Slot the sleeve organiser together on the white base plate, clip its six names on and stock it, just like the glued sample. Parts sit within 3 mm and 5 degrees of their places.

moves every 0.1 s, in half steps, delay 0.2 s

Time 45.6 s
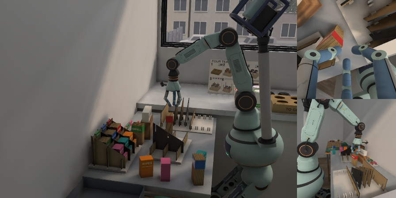C517 R541640695505600497595496530025t500479646i518510646m482510646e611535677

R528506623504538498500
R527506622504534498500
R523516600504528498500
R512530561504518498500
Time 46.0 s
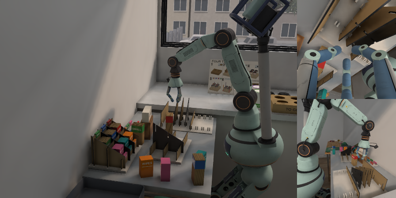C517 R548641725507600497599493492025t500479646i518510646m482510646e608537685

R503530526504508498500
R501516506
hold
R500500500
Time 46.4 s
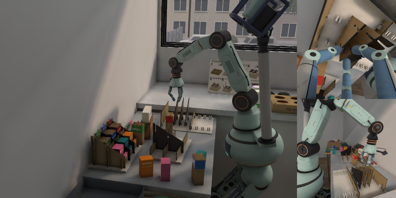C517 R551646740508600498597492477025t500479646i518510646m482510646e604540692

hold
R500506500
R502516498500502502500
R502530498
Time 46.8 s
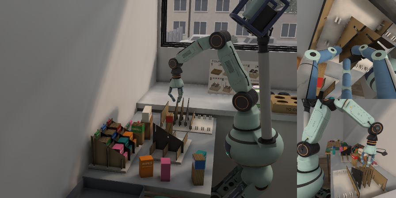C517 R551646740508600499597492477025t500479646i518510646m482510646e604540692

R500542500
R498544500
R498534500
R498520500
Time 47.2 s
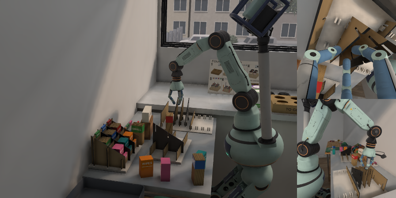C517 R551652740507600499597493477025t500479646i518510646m482510646e602542693

hold
hold
hold
Rt500505500i496498500m503498500
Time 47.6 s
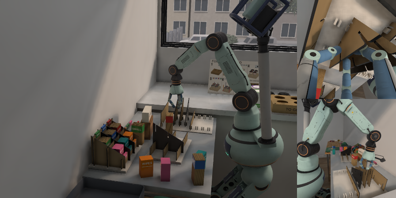C517 R551657740507600498597492477025t500479646i518510646m482510646e600543695

hold
Ri496498500m503498500
Rt500505500i496498500m503498500
Ri496498500m503498500
Rt500504500i496497500m504498500
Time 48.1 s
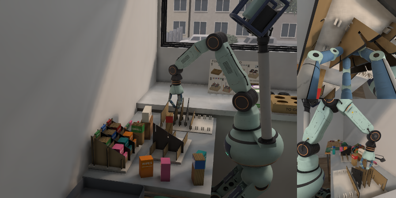C517 R551657740507600499597493477017t500484646i515509646m485509646e600543695

Rt500505500i496497500m504498500
Ri496497500m504498500
Rt500499500i495497500m504497500
Ri495496499m499500500
